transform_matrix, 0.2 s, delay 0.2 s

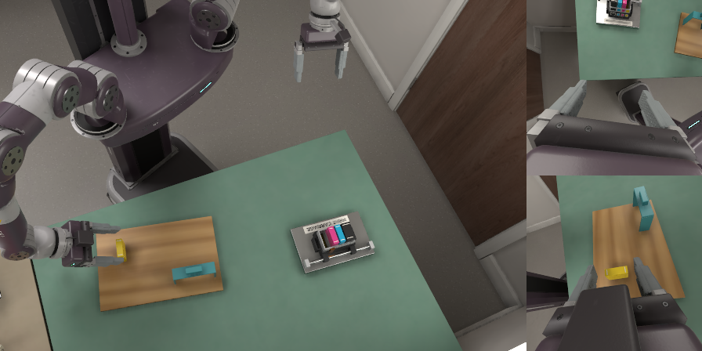R 288 -356 82, 42 64 -64, 84 -55 0, 68. L 357 255 281, 35 -26 -90, -58 -82 1, 94. Base. Camera 690 -420 1234, -22 36 -91, 71 69 10
right matrix: 0.354 0.836 0.419 0.288 0.534 -0.548 0.643 -0.356 0.768 -0.004 -0.641 0.082; gripper: 0.068
left matrix: 0.739 -0.577 0.347 0.357 -0.516 -0.816 -0.259 0.255 0.433 0.013 -0.901 0.281; gripper: 0.094
base: 0.000 0.000 0.000

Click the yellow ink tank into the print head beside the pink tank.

right matrix: 0.355 0.835 0.420 0.289 0.535 -0.550 0.641 -0.356 0.766 -0.003 -0.642 0.061
left matrix: 0.739 -0.577 0.347 0.357 -0.516 -0.816 -0.260 0.255 0.433 0.013 -0.901 0.281
